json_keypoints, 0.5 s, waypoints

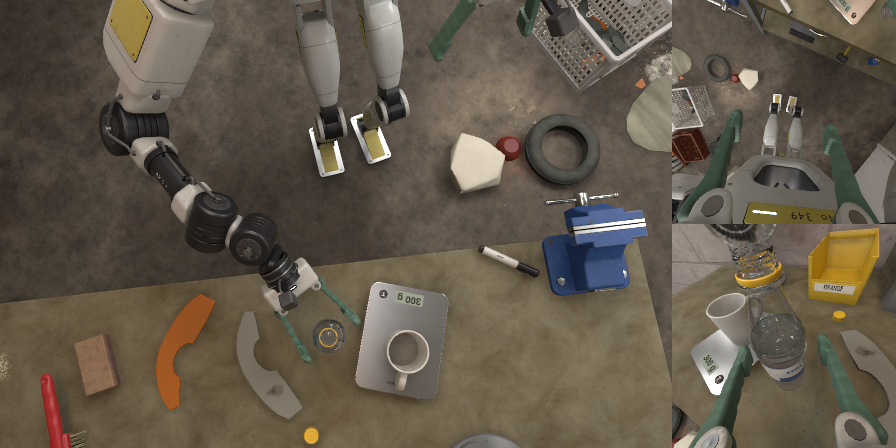R 706 -288 86, 81 30 -50, 34 -94 0, 102. L 350 61 401, 0 0 -100, 0 -100 0, 124. Camera 676 -266 1045, -18 6 -98, 30 96 0
{"right": {"points": [608.7, -324.0, 146.0, 685.4, -231.0, 86.0, 727.4, -345.6, 86.3]}, "left": {"points": [349.5, 60.8, 521.5, 349.5, -11.2, 401.5, 349.5, 132.8, 401.5]}}

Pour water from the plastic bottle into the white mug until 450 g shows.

{"right": {"points": [608.8, -324.0, 145.7, 692.4, -249.8, 85.8, 720.5, -326.9, 85.9]}, "left": {"points": [349.8, 60.8, 521.4, 349.7, -11.2, 401.4, 349.7, 132.8, 401.4]}}
